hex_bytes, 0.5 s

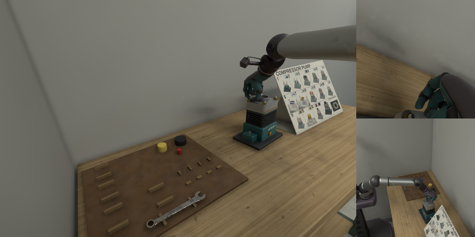R 284 245 693, 0 100 0, -16 0 99, 8, tips 15 30 107, 18 63 108, 6 43 74, -10 40 66, -22 39 59. Base. Camera 417, -3 40 92, 100 9 0

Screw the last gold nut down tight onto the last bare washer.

808800802800800800EFA8178127F38008008008008008008008008008008008007FF801803
